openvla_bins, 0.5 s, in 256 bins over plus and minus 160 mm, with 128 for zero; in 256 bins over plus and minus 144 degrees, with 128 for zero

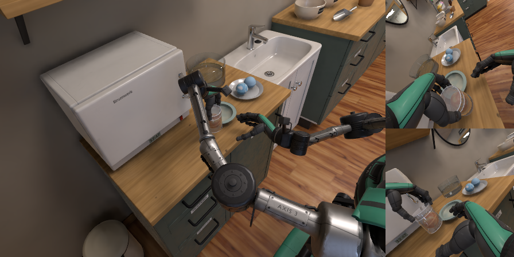R 179 -4 872, -88 20 44, 14 -77 62, 90, tips 15 -6 124, 21 99 125, 4 99 125, -12 100 121, -28 100 105. L 77 -68 869, 13 70 70, -40 68 -61, 63, tips 17 -9 124, 21 -86 126, 4 -88 125, -13 -82 122, -27 -83 109. Camera 727, -11 -69 -72

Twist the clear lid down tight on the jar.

162 109 128 130 131 128 239 128 128 128 128 128 128 128 128 128 128 128 128 128 128 128 146 87 167 126 115 115 128 127 129 128 128 128 128 128 128 128 129 129 128 128 128 128
